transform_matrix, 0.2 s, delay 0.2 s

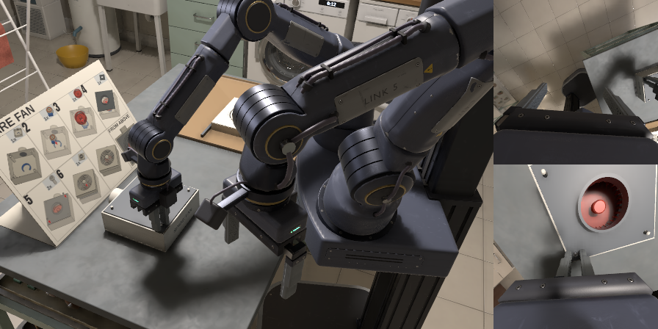R 479 132 76, 0 0 -100, -53 -85 0, 16. L 250 424 321, 0 0 -100, 70 -71 0, 110. Base. Camera 250 834 805, 4 -79 -61, -100 -8 4
right matrix: 0.850 -0.526 -0.001 0.479 -0.526 -0.850 -0.004 0.132 0.002 0.004 -1.000 0.076; gripper: 0.016
left matrix: 0.714 0.700 0.004 0.250 0.700 -0.714 0.000 0.424 0.003 0.003 -1.000 0.321; gripper: 0.110
base: 0.000 0.000 0.000

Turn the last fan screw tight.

right matrix: 0.938 0.345 -0.001 0.479 0.345 -0.938 -0.007 0.132 -0.003 0.006 -1.000 0.075
left matrix: 0.714 0.700 0.004 0.250 0.700 -0.714 0.001 0.424 0.004 0.002 -1.000 0.321
